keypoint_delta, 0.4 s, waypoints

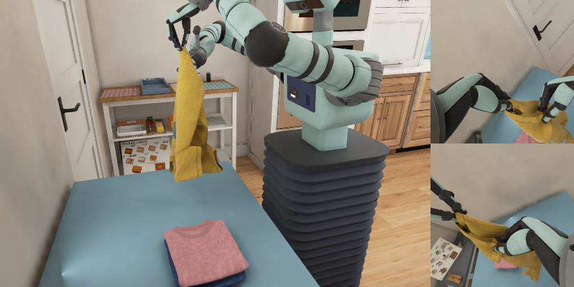R -72 150 904, 35 19 -92, -84 49 -22, 0, tips 12 34 105, 18 41 105, 4 43 106. L -101 65 871, -1 100 0, 99 1 16, 0, tips 13 -32 106, 18 -41 105, 4 -39 105. Base. Camera 588, -1 39 92, 100 2 0

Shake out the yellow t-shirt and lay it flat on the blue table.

R500500500t505530484i497481489m500489494 L500500500531500505469499495t499520499i500477501m499469502 B500500500
